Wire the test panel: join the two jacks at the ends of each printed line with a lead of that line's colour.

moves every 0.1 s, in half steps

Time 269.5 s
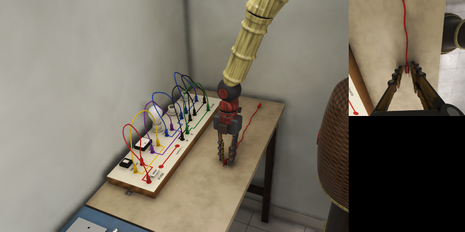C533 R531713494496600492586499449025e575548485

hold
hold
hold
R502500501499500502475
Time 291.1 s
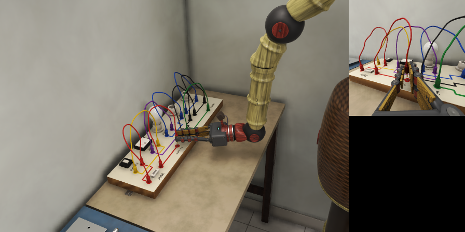C533 R488698512402511514514499599012e574587494

hold
R502498501
hold
hold
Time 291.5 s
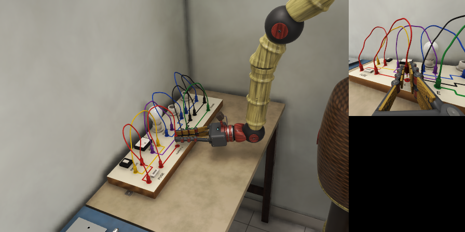C533 R488698513402511514514499599012e574588494

R502496501
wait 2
R504500500
R506504501499500502500
R506508501
R503510502497500501500
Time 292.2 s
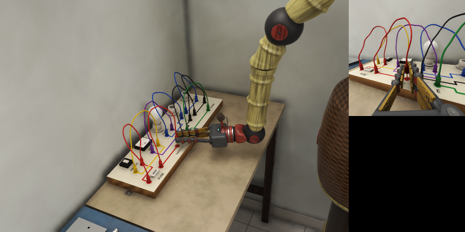C533 R488700513402511514514499599012e574589494

R502508501
R504508500
R503504499
R499500502
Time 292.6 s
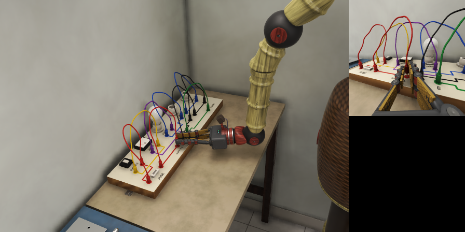C533 R488702513402511514514500599012e574591495

R502498501
R506498501
R504502500
R504506500
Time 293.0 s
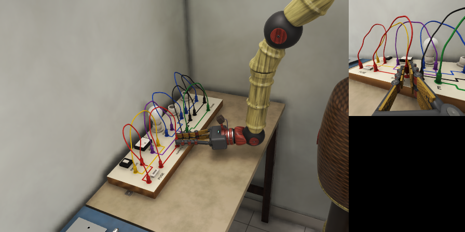C533 R488702513402511514514500599012e574592495

R504506500
hold
hold
hold
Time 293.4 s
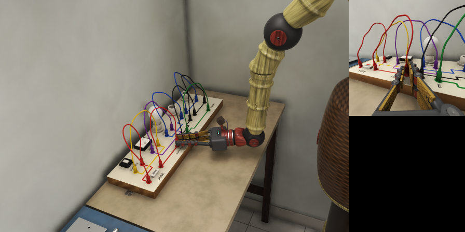C533 R488703513402511514514500599012e573593495

R502496501
R502496501500502500510
R502496501500500500507
hold
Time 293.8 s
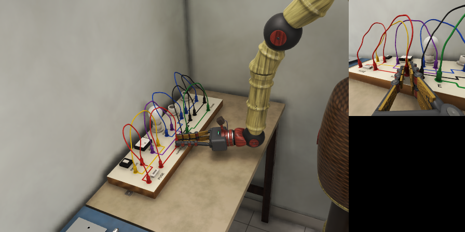C533 R488704513402511514514500599016e573593494

R502496501500500500500
R502494501
R499484502500500496500
R496474502499500490500
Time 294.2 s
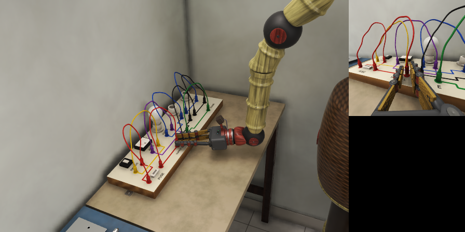C533 R488702513402513514514500599019e573592494

R494468503498500487500
R496472502496500486500
R498480503
hold
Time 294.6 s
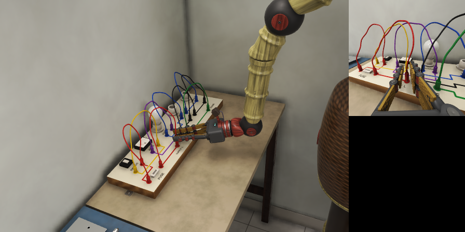C533 R486698513403520514514501599019e573581494

hold
R502496501500500500488
hold
hold
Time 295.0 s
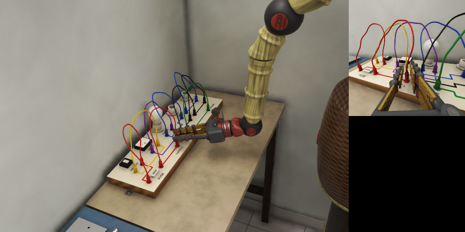C533 R486698513403520514514501599019e573581494

hold
hold
hold
hold
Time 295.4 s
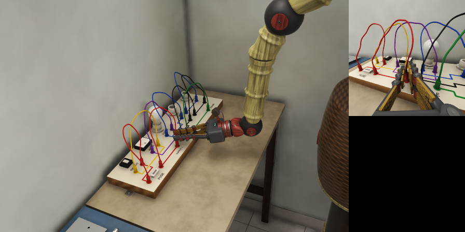C533 R486698513403520514514500599009e573581494

hold
R503498499
R504506498
R505514499
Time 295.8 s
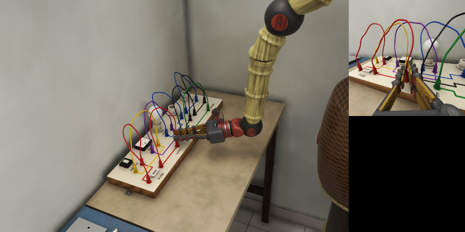C533 R486698513403520514515500599009e573582494

R508524498
R509532496
R512540495
R512538495
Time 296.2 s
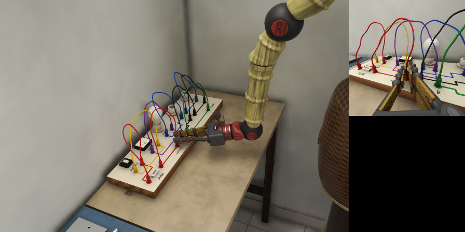C533 R487700513402517514514500599009e573586494

R514540496
hold
hold
R508518498
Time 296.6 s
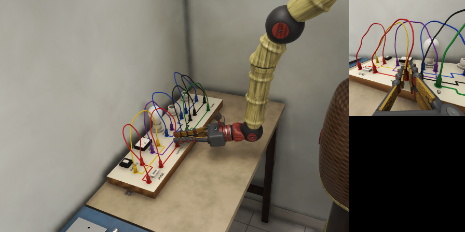C533 R487700513402515514514500599009e573588495

R503500499497500489511
R503496499
hold
hold
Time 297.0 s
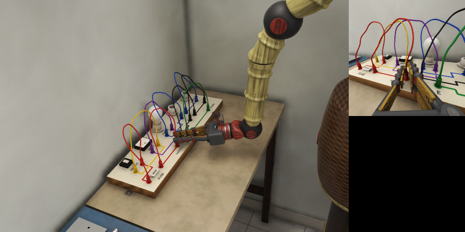C533 R486700513403519514514501599015e573584495

hold
hold
hold
hold
hold
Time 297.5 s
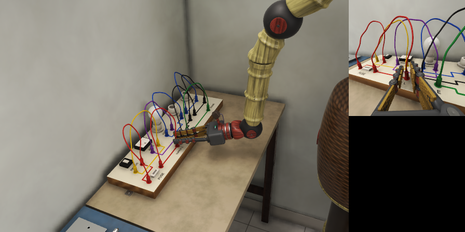C533 R487700513403520514514500599020e573584494

hold
hold
hold
R503494502
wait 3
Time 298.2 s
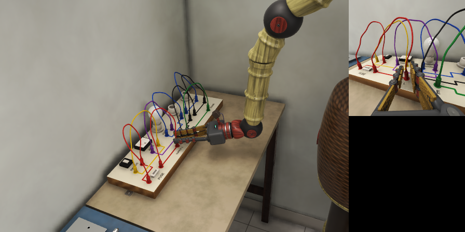C533 R487700513403520514514500599020e573584495

R523492497501500498500
R545486494500498496500
R567472493498486483500
R575458495498474468500
